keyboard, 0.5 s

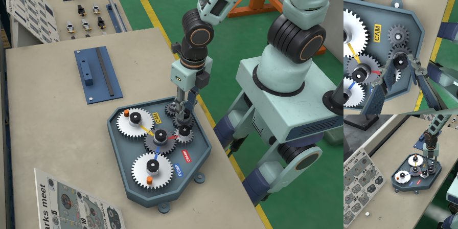R 90 726 652, 0 100 1, 71 0 70, 31. Base. Camera 828, 5 75 65, 100 -7 0

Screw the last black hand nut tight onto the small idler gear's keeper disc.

> z15
